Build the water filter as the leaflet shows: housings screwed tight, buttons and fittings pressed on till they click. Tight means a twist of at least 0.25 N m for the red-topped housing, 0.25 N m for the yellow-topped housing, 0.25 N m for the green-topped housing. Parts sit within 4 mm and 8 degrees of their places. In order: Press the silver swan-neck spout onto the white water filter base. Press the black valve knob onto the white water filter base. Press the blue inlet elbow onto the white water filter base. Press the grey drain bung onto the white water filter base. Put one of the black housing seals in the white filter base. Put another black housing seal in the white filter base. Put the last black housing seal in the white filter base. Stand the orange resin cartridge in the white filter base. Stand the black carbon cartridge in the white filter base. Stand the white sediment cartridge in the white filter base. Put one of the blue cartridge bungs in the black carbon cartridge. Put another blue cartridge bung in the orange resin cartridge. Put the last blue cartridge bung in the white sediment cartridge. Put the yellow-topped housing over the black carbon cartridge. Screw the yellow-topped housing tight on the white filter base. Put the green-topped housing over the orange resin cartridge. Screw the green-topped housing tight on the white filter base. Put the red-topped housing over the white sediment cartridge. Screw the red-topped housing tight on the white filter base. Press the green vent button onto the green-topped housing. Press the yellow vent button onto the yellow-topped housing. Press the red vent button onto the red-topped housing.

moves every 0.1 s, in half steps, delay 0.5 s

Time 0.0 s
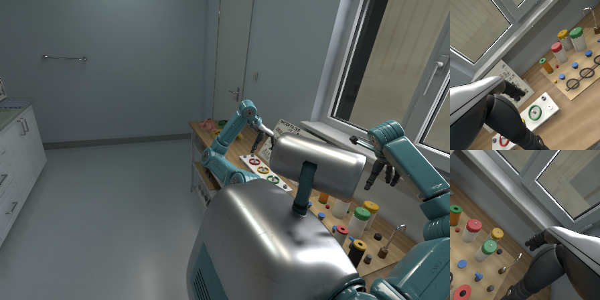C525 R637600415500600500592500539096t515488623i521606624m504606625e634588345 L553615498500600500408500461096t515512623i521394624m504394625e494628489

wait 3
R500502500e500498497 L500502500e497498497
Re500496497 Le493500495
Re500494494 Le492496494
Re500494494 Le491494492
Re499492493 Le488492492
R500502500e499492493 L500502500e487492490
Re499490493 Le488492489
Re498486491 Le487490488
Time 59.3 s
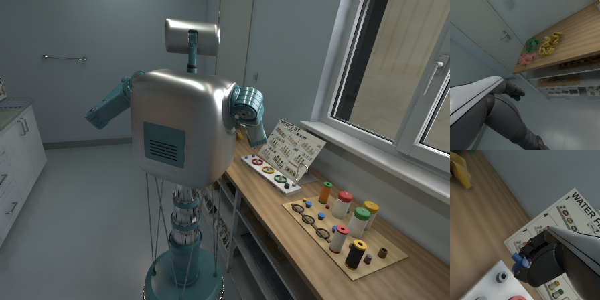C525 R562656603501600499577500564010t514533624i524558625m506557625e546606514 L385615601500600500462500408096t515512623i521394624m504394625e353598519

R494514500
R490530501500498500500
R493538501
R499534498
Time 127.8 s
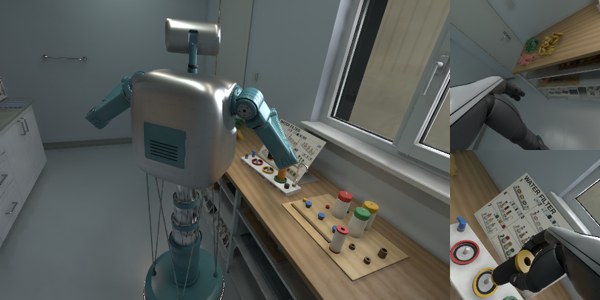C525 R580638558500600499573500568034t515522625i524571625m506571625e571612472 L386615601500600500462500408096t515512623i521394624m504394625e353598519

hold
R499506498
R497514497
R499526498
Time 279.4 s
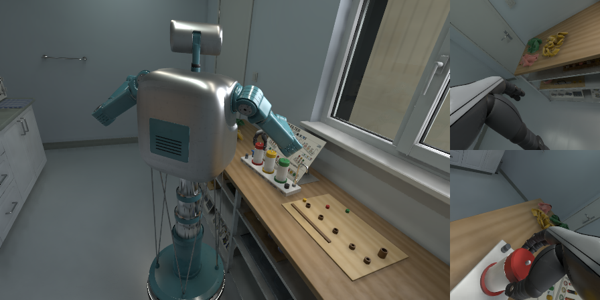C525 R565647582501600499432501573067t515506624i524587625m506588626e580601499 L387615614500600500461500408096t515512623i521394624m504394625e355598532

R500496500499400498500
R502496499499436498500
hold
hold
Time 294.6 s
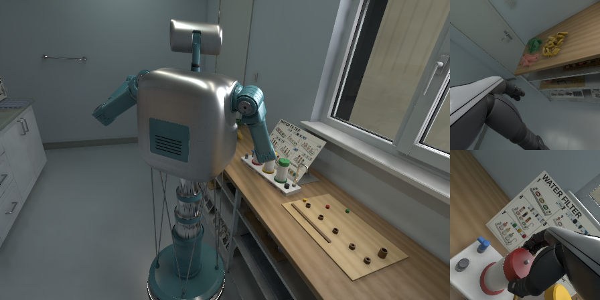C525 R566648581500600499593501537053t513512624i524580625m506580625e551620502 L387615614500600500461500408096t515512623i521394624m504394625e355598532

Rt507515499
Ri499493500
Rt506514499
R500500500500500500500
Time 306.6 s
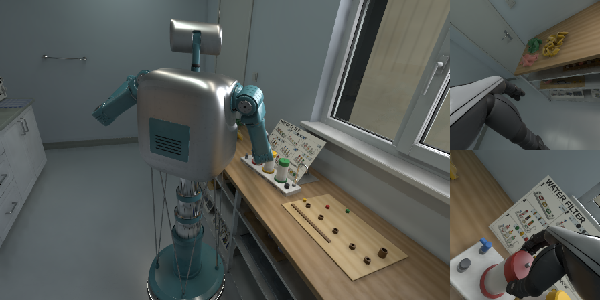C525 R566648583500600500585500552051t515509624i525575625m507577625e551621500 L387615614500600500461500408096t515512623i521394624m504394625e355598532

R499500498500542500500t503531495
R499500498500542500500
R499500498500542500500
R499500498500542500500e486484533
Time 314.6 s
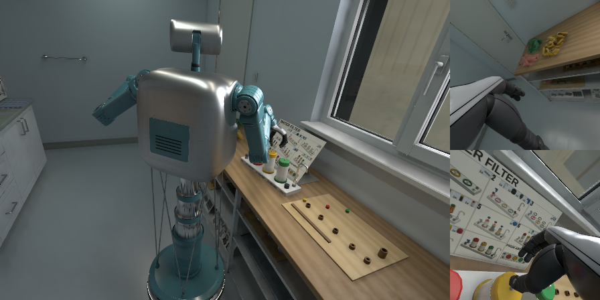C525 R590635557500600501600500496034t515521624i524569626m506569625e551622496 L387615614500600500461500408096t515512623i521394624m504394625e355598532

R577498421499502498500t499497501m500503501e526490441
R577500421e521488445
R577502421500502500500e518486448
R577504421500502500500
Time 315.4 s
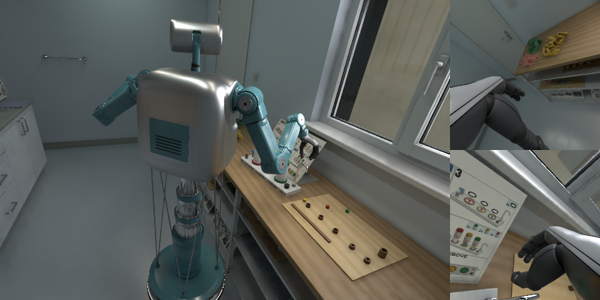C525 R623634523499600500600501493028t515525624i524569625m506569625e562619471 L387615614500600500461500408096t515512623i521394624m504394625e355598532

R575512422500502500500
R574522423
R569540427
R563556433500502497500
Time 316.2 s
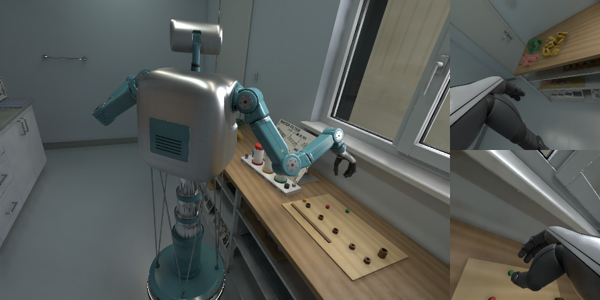C525 R656639489499600500599501490028t515525624i524569625m506569625e571611458 L387615614500600500461500408096t515512623i521394624m504394625e355598532

R506588492
R502572499
R498544501
hold
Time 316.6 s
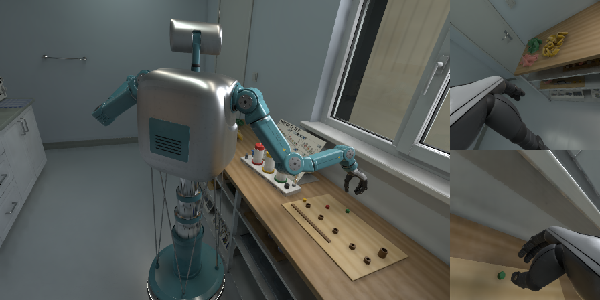C525 R665657479499600500599501489029t515525624i524569625m506569625e572610459 L387615614500600500461500408096t515512623i521394624m504394625e355598532

hold
hold
R501518502
R501534502
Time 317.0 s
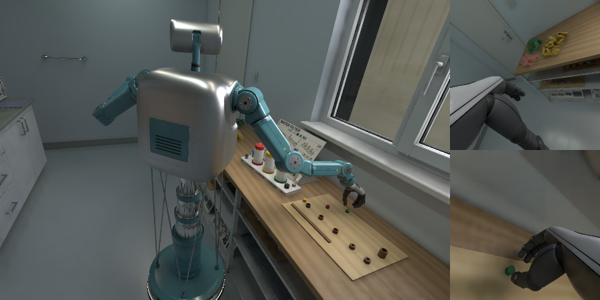C525 R666672478499600500599501489029t515525624i524569625m506569625e573610462 L387615614500600500461500408096t515512623i521394624m504394625e355598532

R501534502
R500526500
hold
R500504500
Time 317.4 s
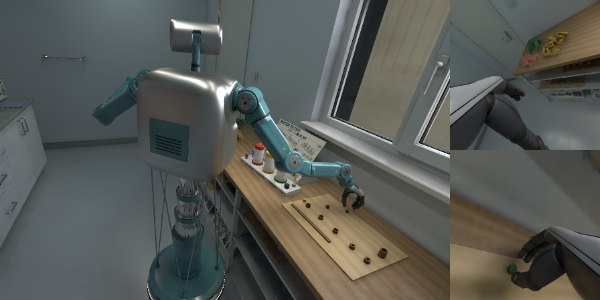C525 R666673478500600500599500489029t515525624i524569625m506569625e573610463 L387615614500600500461500408096t515512623i521394624m504394625e355598532

hold
hold
Rt500503500i500497500m500497500
Rt500506500i500495500m500495500
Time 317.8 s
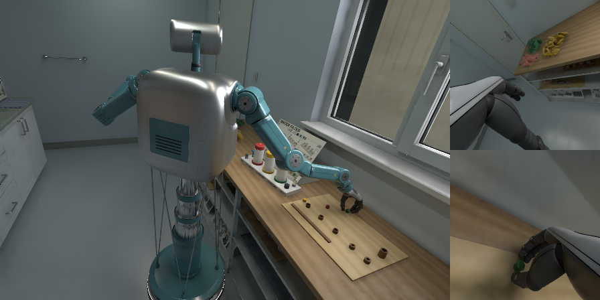C525 R667679478500600500599500489029t515525624i524569625m506569625e574610465 L387615614500600500461500408096t515512623i521394624m504394625e355598532

Ri500495500m500495500
Rt500505500i500495500m500495500
Rt500504500i500495500m500495500
Rt500504500i500495500m500495500
Rt500504500i500495500m500495500
Rt500501500i500498500m500499500
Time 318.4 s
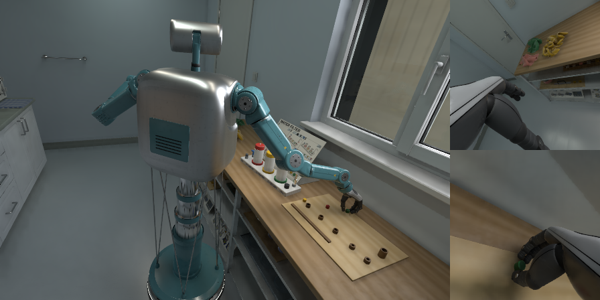C525 R667679478500600500599500489020t515530624i524565625m506565625e575610466 L387615614500600500461500408096t515512623i521394624m504394625e355598532

Rt500508497i499497498m500497498
Rt501516494i499494497m499494496
Rt502520492i498491496m499491495
Rt502518493
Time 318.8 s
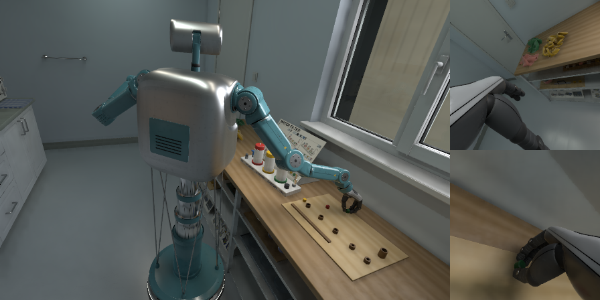C525 R667679478500600500599500489012t515532625i524560626m506560626e575610466 L387615614500600500461500408096t515512623i521394624m504394625e355598532

R500496500t502517494m500491496
R494478502500496497500
R485458505500492497500i498490497
R465442512500484500500
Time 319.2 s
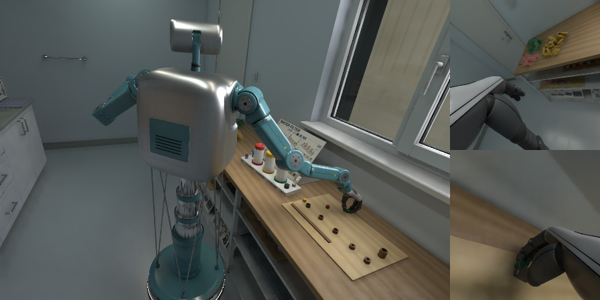C525 R667679478500600500599500489009t515535624i524559625m506560625e575610466 L387615614500600500461500408096t515512623i521394624m504394625e355598532

R448434519500476500500e457512437
R433430523500468500500
R424430525500464500500t499516494m500492497
R423430527500462500500
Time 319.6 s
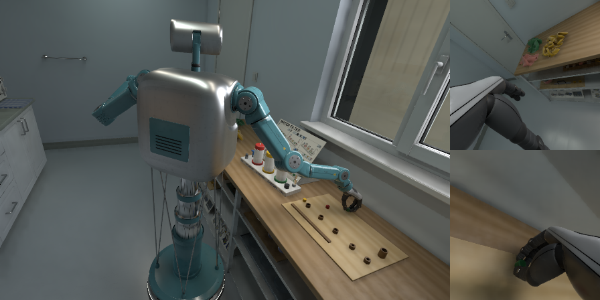C525 R665675479501600500600499491008t517536624i524559625m506559624e572611462 L387615614500600500461500408096t515512623i521394624m504394625e355598532

R423430527501462502500
R423430527501462502500
R423430527501462502500
R425434530500462500500
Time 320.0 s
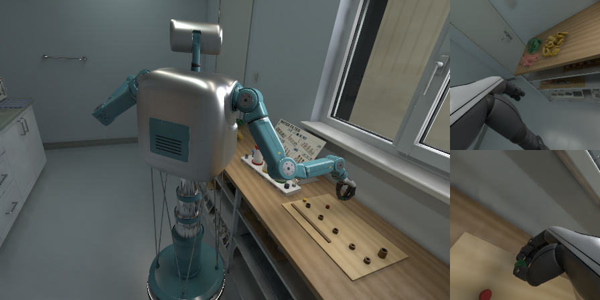C525 R652660483502600500599498513008t517536624i524560625m506559625e561613448 L387615614500600500461500408096t515512623i521394624m504394625e355598532

R428438530500462500500
R431446536501462502500
R436456542501460502500
R441472551501460502500
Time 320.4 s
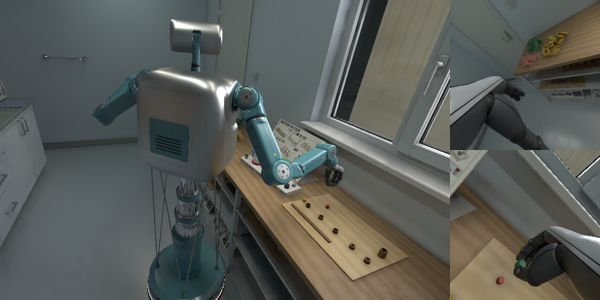C525 R635645489503600500592497540009t516536623i524559625m506559625e555611437 L387615614500600500461500408096t515512623i521394624m504394625e355598532

R447486558503462500500
R453496562503462500500
R455502565503462500500
R457504566500462500500
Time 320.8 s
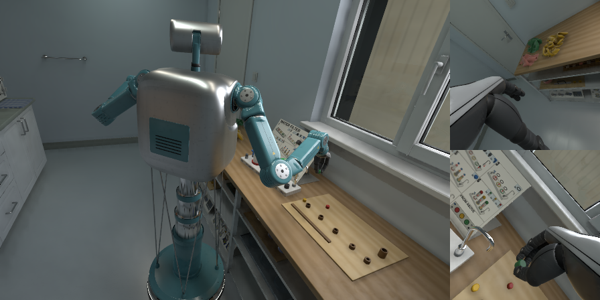C525 R620633497503600501577497564009t516536623i524559625m506559625e553607431 L387615614500600500461500408096t515512623i521394624m504394625e355598532

R455502567500462500500
R454504566503464500500
R454506566503464500500t498516494
R455510565503464500500
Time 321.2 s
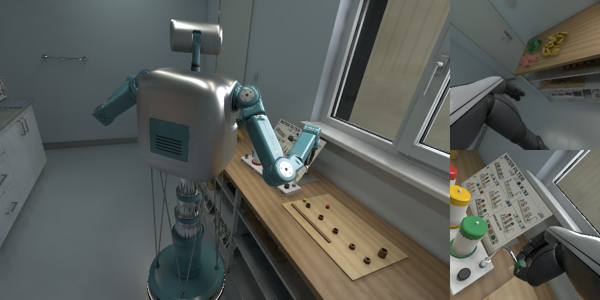C525 R610632510503600503556496583009t516536623i524559625m506559625e556606432 L387615614500600500461500408096t515512623i521394624m504394625e355598532

R459514559503466500500
R470524544501474502500
R481528527501484502500
R492520512
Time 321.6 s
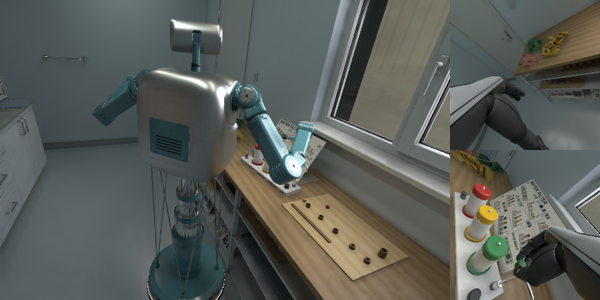C525 R600633524503600504531495595008t516536623i524559625m506559625e563605436 L387615614500600500461500408096t515512623i521394624m504394625e355598532

R497508503500498500500
hold
hold
R500500500501500502500t501516495
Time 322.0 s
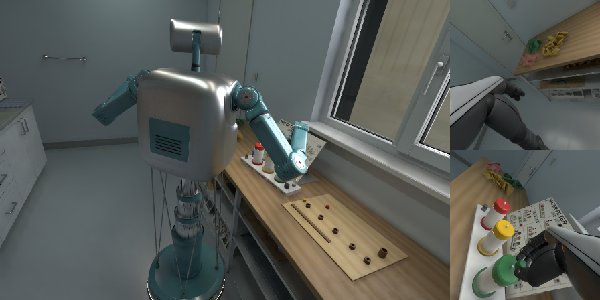C525 R593637534501600505512495599009t515535623i524559625m506559625e568605441 L387615614500600500461500408096t515512623i521394624m504394625e355598532

R503500497504500507500
R503502495506500510500
R502508496505500509500
R500510497
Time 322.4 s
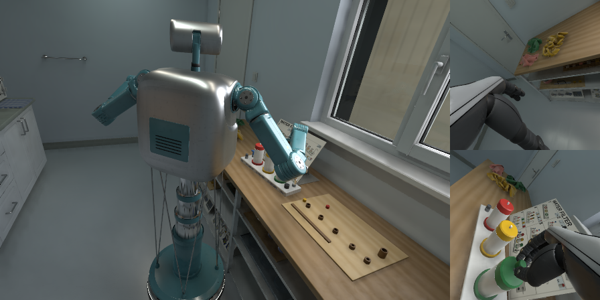C525 R593638534501600505512495599009t514535623i524559625m506559625e568605442 L387615614500600500461500408096t515512623i521394624m504394625e355598532

R500512500
R500512500
R500512500
R500512500
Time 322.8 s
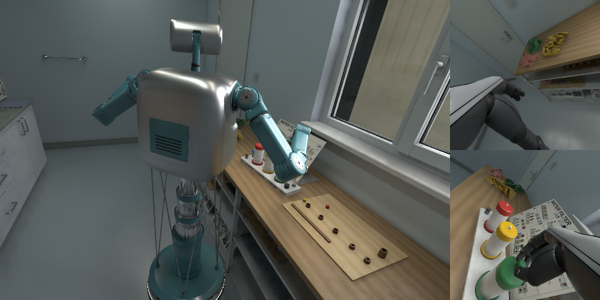C525 R593639534496600508512492599009t515535624i523559625m507559625e567605441 L387615614500600500461500408096t515512623i521394624m504394625e355598532

R500512500
R500514500
hold
hold
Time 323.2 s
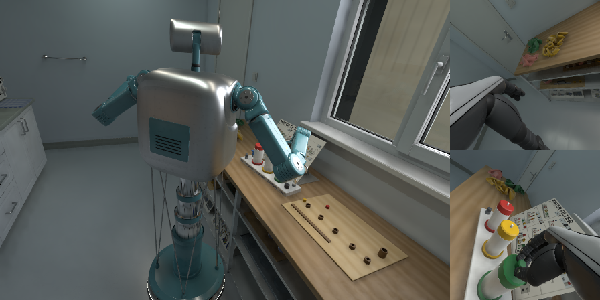C525 R593641534495600509512492599009t515535624i523559625m507559625e566606441 L387615614500600500461500408096t515512623i521394624m504394625e355598532

R500508500
R500504500
R500500500
hold
hold
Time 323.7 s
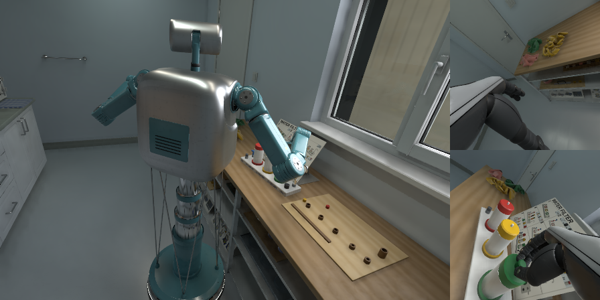C525 R593641534496600509512492599008t515535624i524559625m507559625e566606441 L387615614500600500461500408096t515512623i521394624m504394625e355598532

Rt501508497i499495498m500496498
Rt500501500i500499500m500499500
R500500500500502500500t500499500i500501500m500501500
R500498500t500498500i500501500m500502500
R502482496500502500500t500498500i500502500m500502500
R508464488499506498500t500498500i500502500m500503500
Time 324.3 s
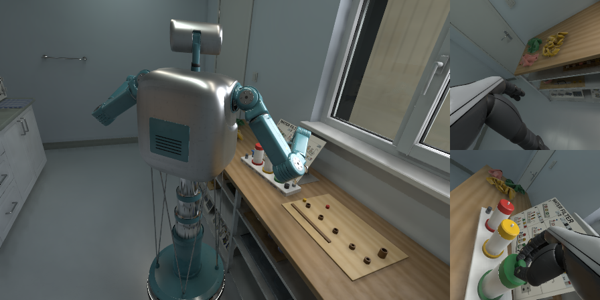C525 R593641534495600508512492599009t515535624i524560625m507559625e566606441 L387615614500600500461500408096t515512623i521394624m504394625e355598532

R519456470499516498500t500493500i499508499m500508499
R528456455499526498500t500493500i500507499m500507499
R533462446497534500500i500505500m500505500
R536470443494536500500
R534474444494536500500
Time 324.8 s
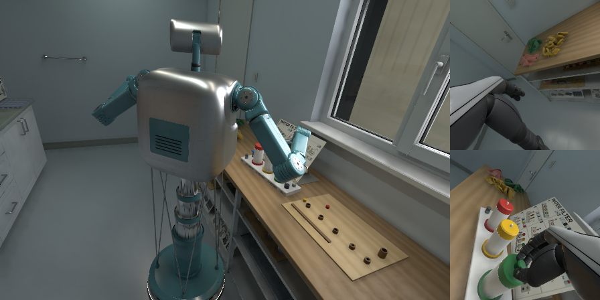C525 R593639533496600508514492599014t515533624i524562626m507562626e567605440 L387615614500600500461500408096t515512623i521394624m504394625e355598532

R534476447496536498500
R531488450496536498500
R529504451494536500500
R531512450494536500500
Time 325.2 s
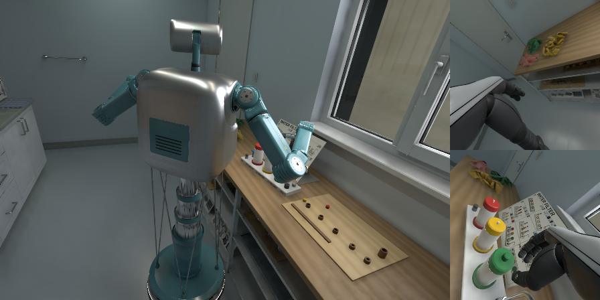C525 R599630523498600507533494594028t515526624i524569625m507569625e563603434 L387615614500600500461500408096t515512623i521394624m504394625e355598532

R534518447497534500500
R532530451497530500500
R527542458497526500500
R522566468497522500500
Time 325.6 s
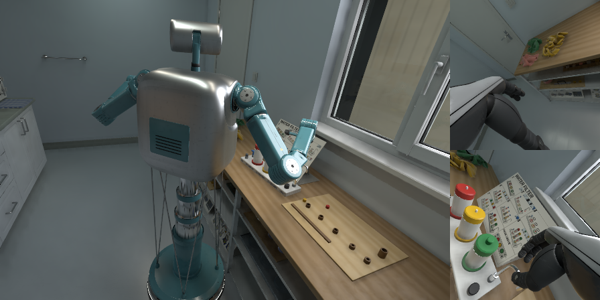C525 R606626512500600505557496582029t515526624i524569626m507569625e558604431 L387615614500600500461500408096t515512623i521394624m504394625e355598532

R516588473497518500500
R513600481497512500500
R508602488497508500500
R503598492
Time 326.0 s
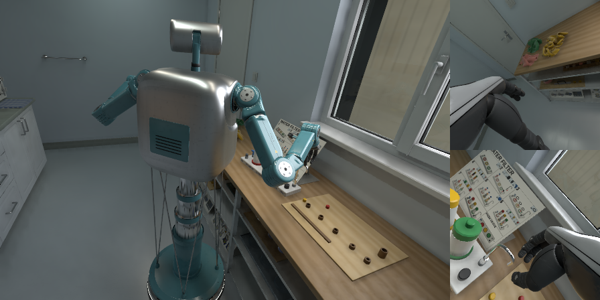C525 R613631501501600502575498566029t515526624i524569626m507569625e552606430 L387615614500600500461500408096t515512623i521394624m504394625e355598532

R502592496500502500500
R502580499502502499500
R502566499
R500538500
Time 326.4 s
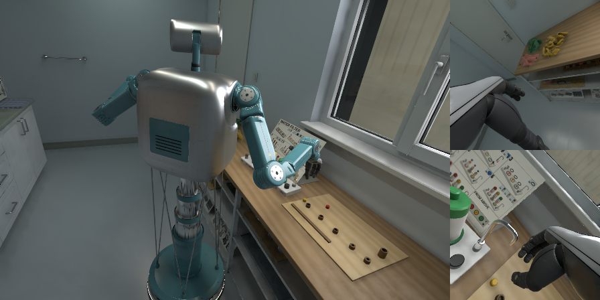C525 R617650496500600500582500557029t515526624i524569626m507569625e545611432 L387615614500600500461500408096t515512623i521394624m504394625e355598532

hold
hold
hold
R500518497
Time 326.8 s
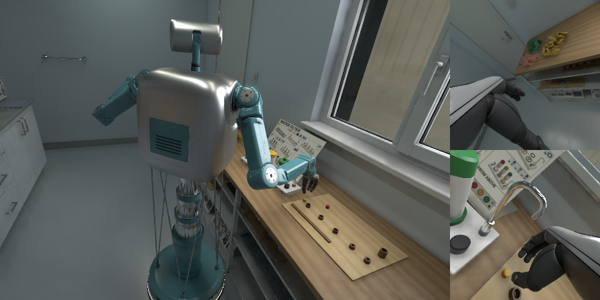C525 R617669495500600500583500555029t515526624i524569626m507569625e541615436 L387615614500600500461500408096t515512623i521394624m504394625e355598532

R500534497498500501500
R500534500
R501524502
R500514500
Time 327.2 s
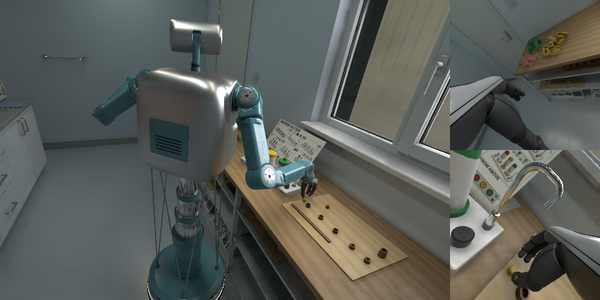C525 R617672495500600500583499555029t515526624i524569626m507569625e541615436 L387615614500600500461500408096t515512623i521394624m504394625e355598532

hold
hold
hold
Rt500504501i500494500m500495500
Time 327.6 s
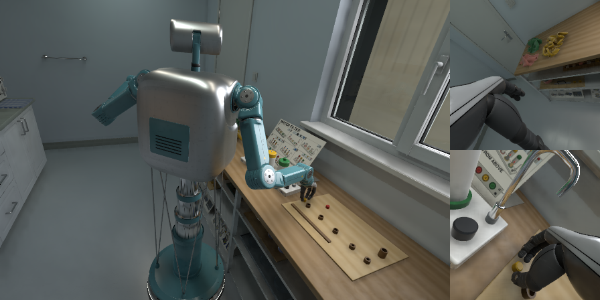C525 R617678495500600500583500555029t515526624i524569626m507569625e541616438 L387615614500600500461500408096t515512623i521394624m504394625e355598532

hold
Rt500505500i500494500m500495500
Rt500506500i500494500m500495500
Rt500506500i500494500m500495500
Ri500494500m500495500
Rt500501500i500498500m500494500
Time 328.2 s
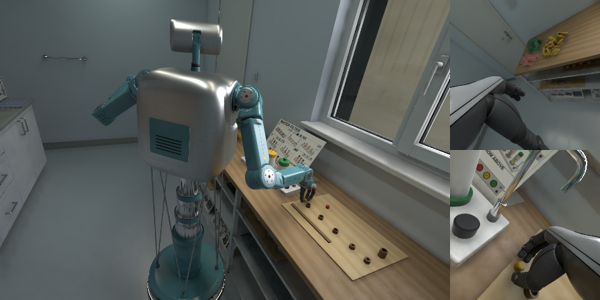C525 R617679495500600500583500555025t515527625i524566626m507567625e541616438 L387615614500600500461500408096t515512623i521394624m504394625e355598532

Rt501506498i499497499m500498499
Rt502514495i499494497m499496497
Rt502520493i498491496m499494496
Rt502518494
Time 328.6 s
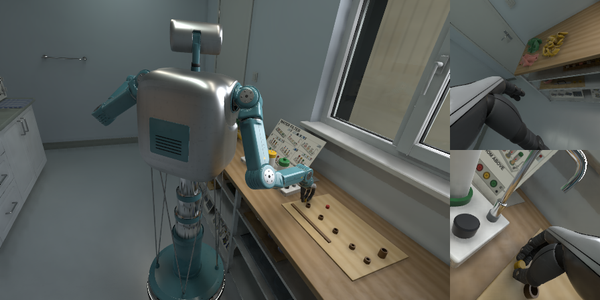C525 R617679495500600500583500555013t515533625i524560626m507561626e541616438 L387615614500600500461500408096t515512623i521394624m504394625e355598532

Ri498490497m500493497
R500484500
R500458500m500492497
R500432500t502517494i498490496
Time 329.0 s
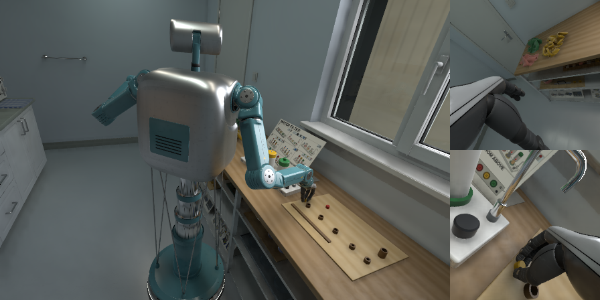C525 R617679495500600500583500555009t515535624i524559626m506559625e541616438 L387615614500600500461500408096t515512623i521394624m504394625e355598532

R498416501
R497404503t503518493m499492496
R497396505500498500500
R497394508500496500500
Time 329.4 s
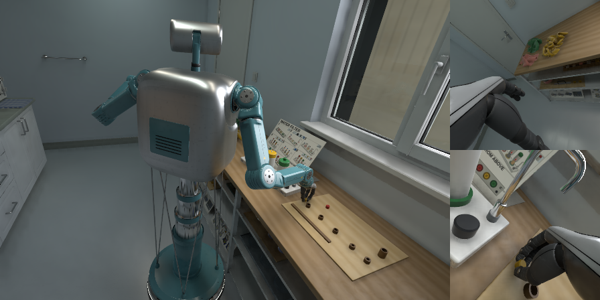C525 R617677495500600500583500555008t515536624i524558626m506559625e541616437 L387615614500600500461500408096t515512623i521394624m504394625e355598532

R495392512500494500500
R489404518500494500500
R485424523500492500500
R480448535500486500500
